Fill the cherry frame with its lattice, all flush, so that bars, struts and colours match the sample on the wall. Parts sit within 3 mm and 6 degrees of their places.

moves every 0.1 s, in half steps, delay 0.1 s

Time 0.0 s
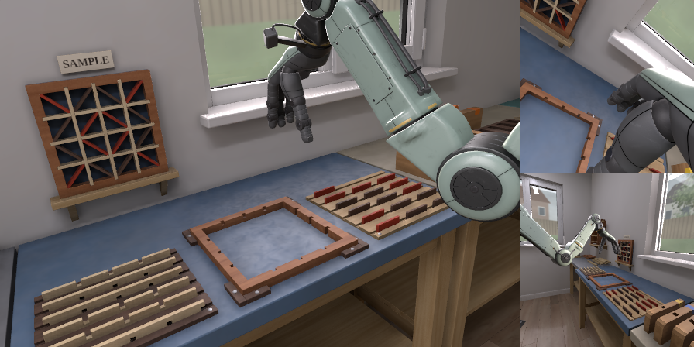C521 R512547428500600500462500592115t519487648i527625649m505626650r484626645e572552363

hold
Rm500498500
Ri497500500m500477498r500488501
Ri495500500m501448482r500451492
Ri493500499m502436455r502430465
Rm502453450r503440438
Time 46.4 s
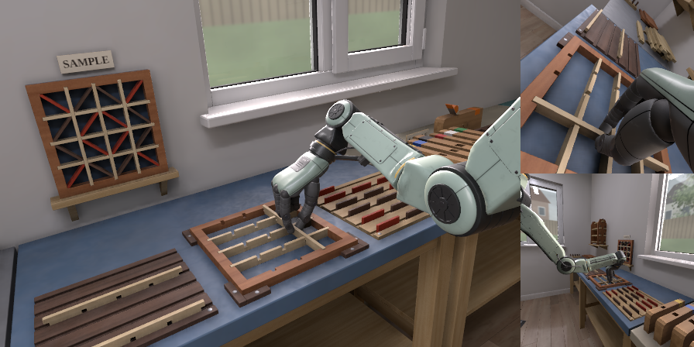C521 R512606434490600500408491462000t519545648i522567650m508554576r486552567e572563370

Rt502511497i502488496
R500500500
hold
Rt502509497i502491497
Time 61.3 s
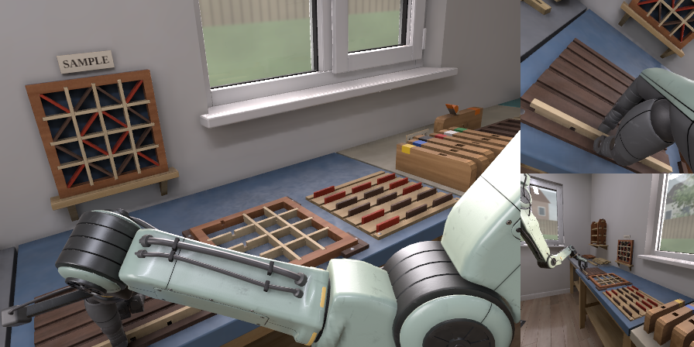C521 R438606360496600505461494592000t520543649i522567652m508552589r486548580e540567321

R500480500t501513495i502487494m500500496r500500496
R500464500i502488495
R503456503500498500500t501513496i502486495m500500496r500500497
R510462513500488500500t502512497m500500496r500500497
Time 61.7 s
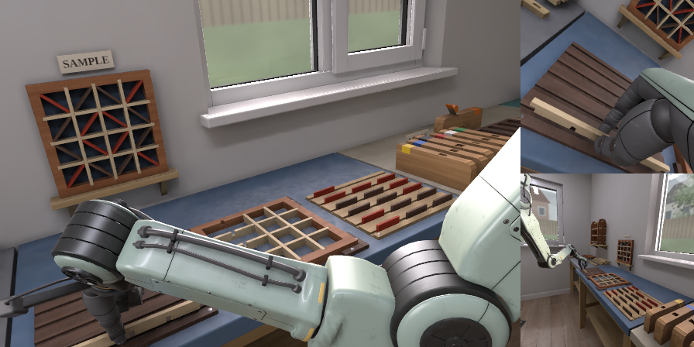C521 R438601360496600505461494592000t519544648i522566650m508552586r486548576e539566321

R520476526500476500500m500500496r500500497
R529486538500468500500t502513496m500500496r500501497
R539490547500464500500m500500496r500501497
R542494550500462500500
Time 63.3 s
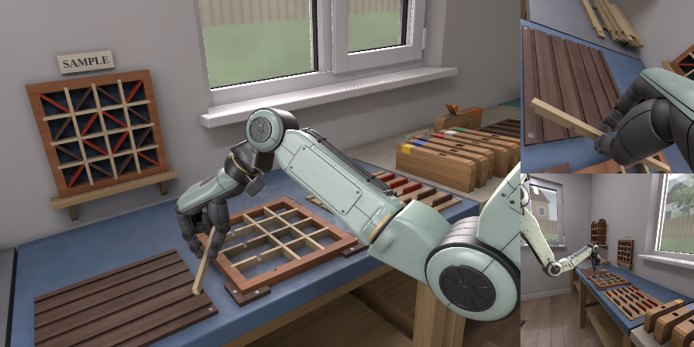C521 R469595398493600501401492514000t519544648i522566651m508554576r486552568e562572343

R539504551502464501500
R541508552502462501500
R540510549501462498500
R535510545501466498500
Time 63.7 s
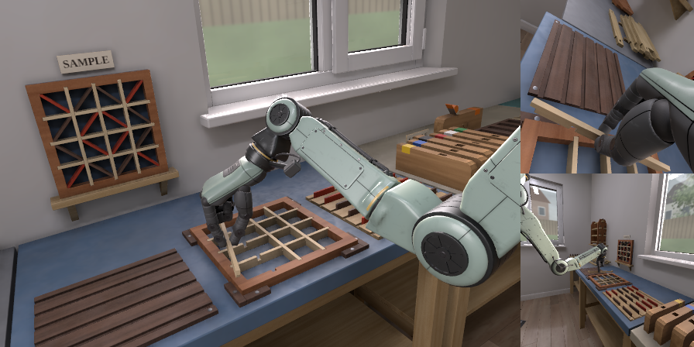C521 R478596409492600501401492485000t519544648i522566651m508554576r486552568e562568354

R531512539501470498500
R522512529501480498500
R515510517500490500500
R507506505
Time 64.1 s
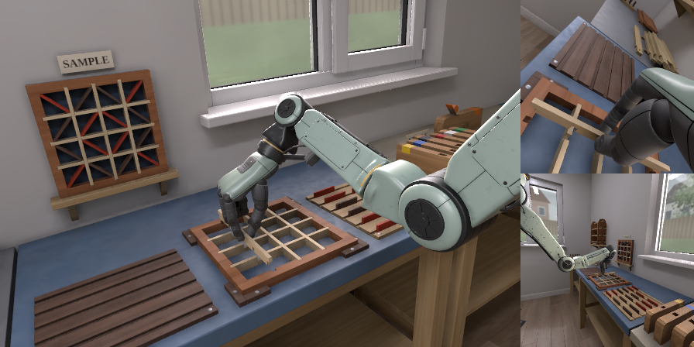C521 R485599418493600499407493463000t519544648i522566651m508554576r486552568e561563364

hold
hold
R498508499505500498500
R498514499510500498500
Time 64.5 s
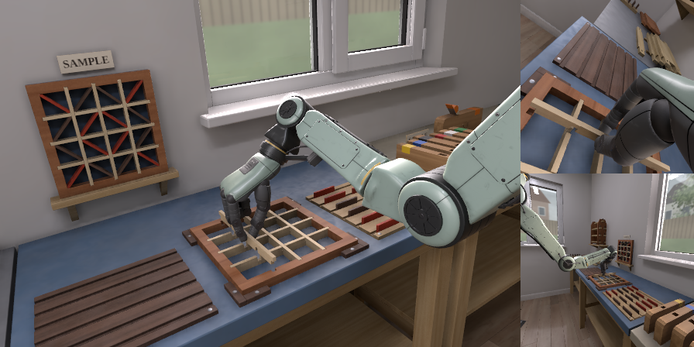C521 R486600419493600500408493462000t519544648i522566651m508554576r486552568e561563364

R499516497
R499516497
R500514500
R500510500502500501500
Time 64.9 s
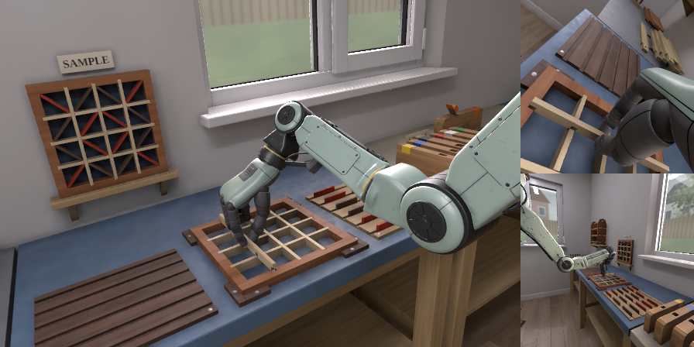C521 R486603419494600503408496462000t519544648i522566651m508554576r486552568e561564363

R501506498
R502502496
R501504498498500499500
R500508500496500498500
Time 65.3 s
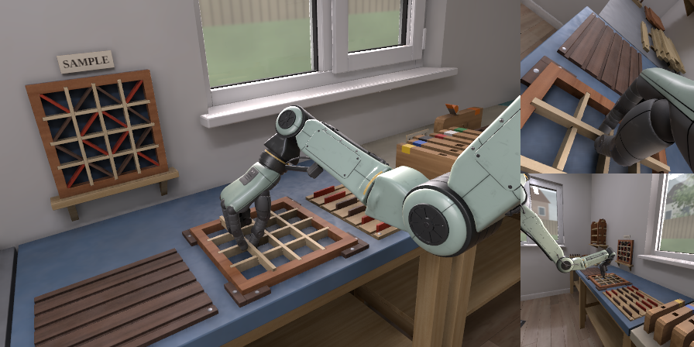C521 R486605418494600504408496462000t519544648i522566651m508554576r486552568e562564362

R499510502496500498500
R499510502496500498500
hold
hold
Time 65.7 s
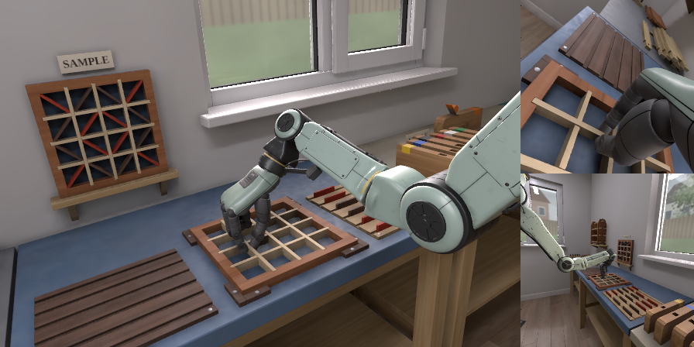C521 R486607419495600501408496462000t519544648i522566651m508554576r486552568e561563363

R500500500
hold
Rt502509497i502490496
Rt501503499i501496499
R500502500t500499500i500501500
hold
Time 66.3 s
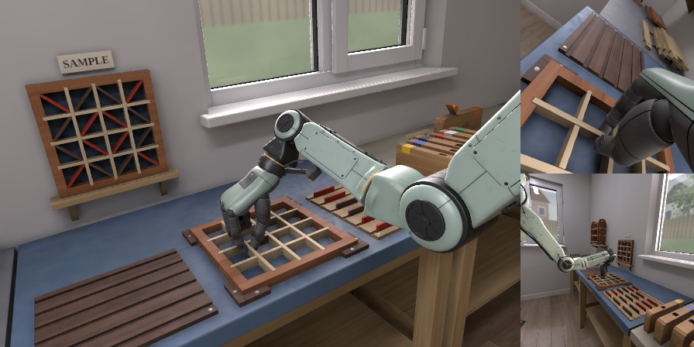C521 R486607419495600501408496462000t519544648i522567651m508554576r486552568e561563363

Rt500499500i500501500
Ri500501500
Rt500497500i499503500
Rt500494500i499508499m500499503r500498503
R500498500t500495500i499506499m500499504r500499506
R500492500t500498500m500499509r500499506
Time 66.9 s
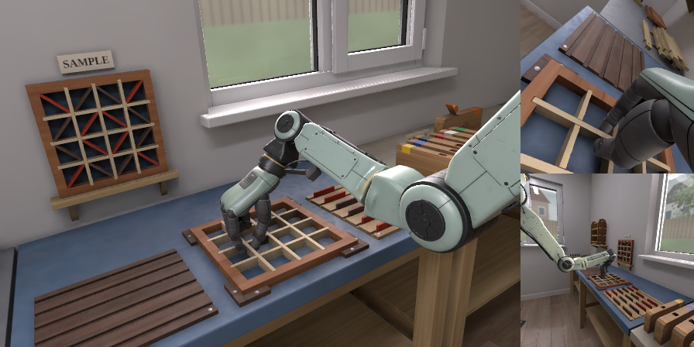C521 R486607419495600501408496462003t519540649i521570650m508554577r486552568e561564363

R500484500t501501500m500499505r500499507
R500476500t500501500m500500503r500498505
R502470501500502500500t500501500i500499500m500500503r500498505
R511472509500514500500
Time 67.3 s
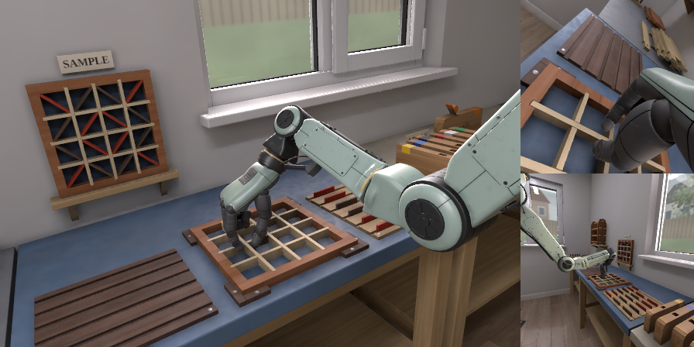C521 R486604419495600501408496462006t519538648i521575650m508553584r486549577e561563363

R522480520498524499500
R536486533498532499500m500500503
R543488542499536502500
R547490544499536502500
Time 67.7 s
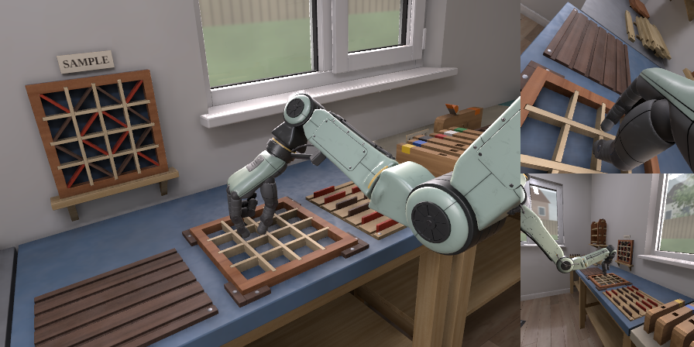C521 R491599423495600501403496478005t519538649i521574650m508553587r486548580e564565362

R549492544500536500500m499500501
R547494544500538500500
R547496544500538500500
R547496544500536500500
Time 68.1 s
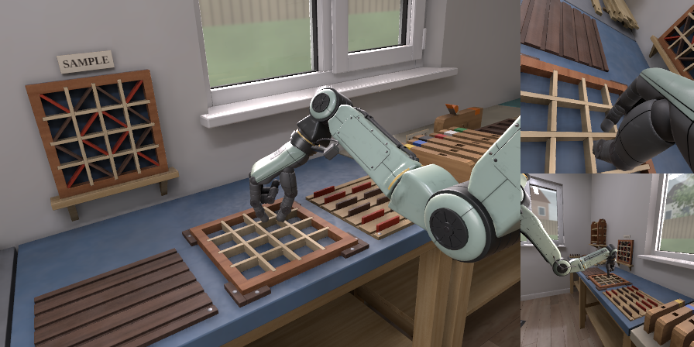C521 R501597433495600502400494507005t519538649i521574650m508552589r486548580e570567361

R547498544500536500500
R547500544500536500500
R547498544500536500500
R549498544500538500500
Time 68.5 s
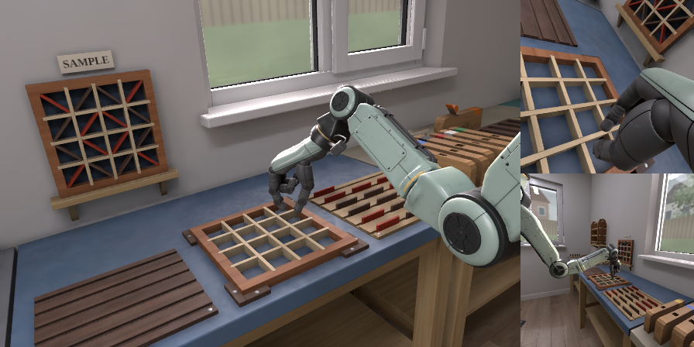C521 R512597443495600503406494534005t519538649i521574650m508552589r486548580e574569360

R547500544500538500500
R547500544500536500500
R547502544500536500500
R547502544500538500500
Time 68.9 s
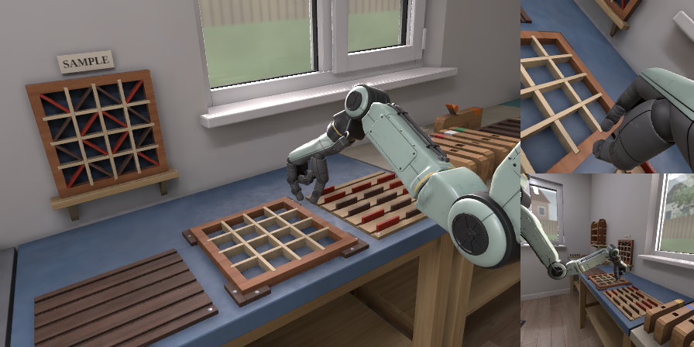C521 R523596453495600503420494560005t519538649i521574650m508552589r486548580e577569360

R547504544500538500500
R547506544500536500500
R547506544500536500500
R542508539502534501500
